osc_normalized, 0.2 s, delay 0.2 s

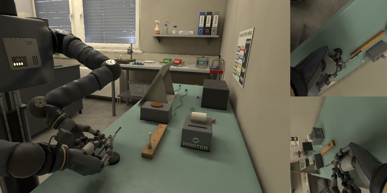R 532 -44 929, -15 99 0, 70 11 -71, 4, tips 14 36 124, 24 54 125, 6 57 124, -10 43 56, -22 42 51. L 492 -19 930, 98 22 0, 2 -13 99, 4, tips 15 -37 124, 24 -57 126, 6 -56 125, -10 -42 57, -22 -41 51. Camera 853 -439 1244, -41 86 -29, 90 44 2

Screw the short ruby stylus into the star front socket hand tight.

[0.000, 0.000, 0.000, 0.000, 0.000, 0.000, 1.00, 0.000, 0.000, 0.000, 0.000, 0.000, 0.000, 0.000, 0.000, 0.000, 0.000, 0.000, 0.000, 0.000, 0.000, 0.000, -0.005, 0.001, -0.006, -0.144, -0.029, -0.005, 0.94, -0.009, 0.063, 0.019, 0.005, -0.038, 0.011, 0.005, -0.035, 0.013, 0.009, 0.002, 0.001, 0.000, 0.000, 0.000]
